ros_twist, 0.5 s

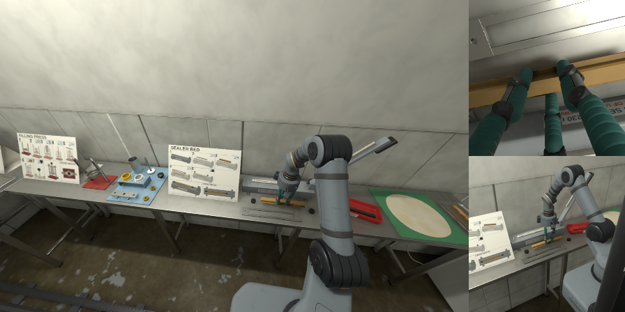R 567 -13 46, 0 0 -100, -50 87 0, 36. Camera 25 180 776, 77 10 -63, 13 -99 0

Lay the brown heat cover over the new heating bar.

twist: {linear: {x: 0.138, y: 0.077, z: 0.111}, angular: {x: 0.00, y: 0.00, z: 0.00}}
gripper: {position: 0.031}
